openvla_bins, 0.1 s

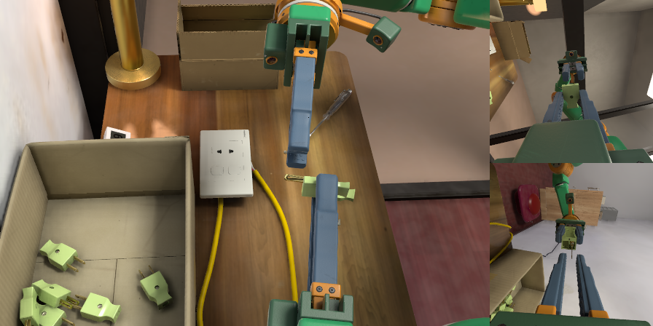R 48 -14 543, -11 86 -50, 0 -50 -87, 15. L 69 31 524, 9 -86 50, 1 -50 -87, 25. Camera 642, 1 -66 -75

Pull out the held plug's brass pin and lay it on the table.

127 132 126 128 128 128 48 128 128 128 128 128 128 0
